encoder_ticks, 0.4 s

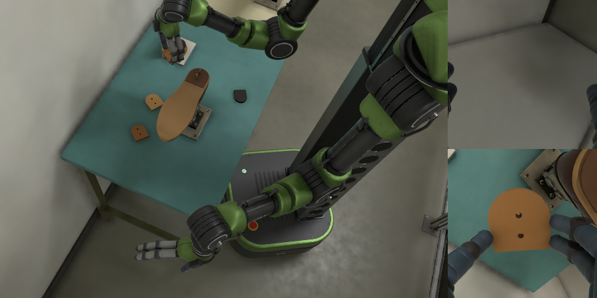R joints 1 6 115 -27 -105 -124, 489 -253 241, -5 18 -98, -38 90 19, 55, tips 0 -38 145, 12 34 146, -12 34 146. L joints 22 5 108 -7 -107 -34, 554 388 217, 67 1 -74, -72 22 -65, 126, tips 0 75 145, 12 -74 147, -12 -74 147. Torso joints 718. Base. Camera 550 600 1293, -16 -43 -89, -99 13 11
2062,2117,3354,1740,852,632,55,0,-38,145,12,34,146,-12,34,146,2297,2107,3277,1966,831,1666,126,0,75,145,12,-74,147,-12,-74,147,718,0,0,2048

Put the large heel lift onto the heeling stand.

1954,1949,3626,1804,966,431,41,0,-34,145,12,31,146,-12,31,147,2297,2107,3276,1965,831,1666,126,0,75,145,12,-74,147,-12,-74,147,718,0,0,2048
